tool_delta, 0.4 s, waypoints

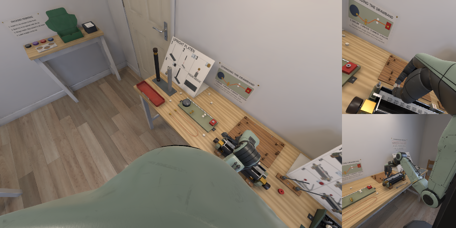R 368 695 268, 0 98 20, 82 -11 56, 1, tips 20 41 148, 22 68 150, 8 54 76, -13 52 67. Base. Camera 801, 0 84 54, 100 0 0

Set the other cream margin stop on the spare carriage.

R499499511501501501499t502508498i501493498m500500500r500500500 B500500500
